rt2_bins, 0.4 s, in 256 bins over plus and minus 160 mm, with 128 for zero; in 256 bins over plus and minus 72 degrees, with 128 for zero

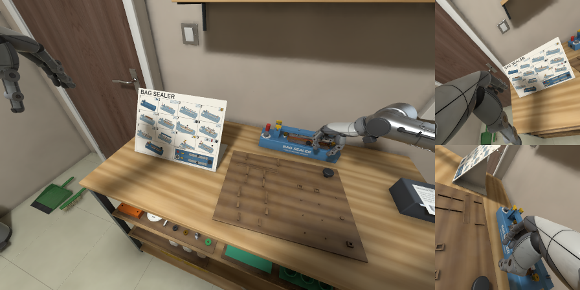R 668 -384 115, 4 3 -100, 78 62 5, 32, tips 15 27 134, 25 74 135, 7 75 135, -11 43 71. L 473 399 414, 0 0 -100, -100 0 0, 104, tips 9 10 133, 25 -112 135, 6 -113 135, -11 -113 131. Base. Camera 139 5 568, 76 5 -65, 6 -100 0

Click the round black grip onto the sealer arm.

0 99 103 103 128 128 134 176 128 128 128 128 128 128 128 128 128 128 128 128 128 128 128 128 128 128 0 128 128 128 128 128 128 128 128 128 128 128 128 128 128 128
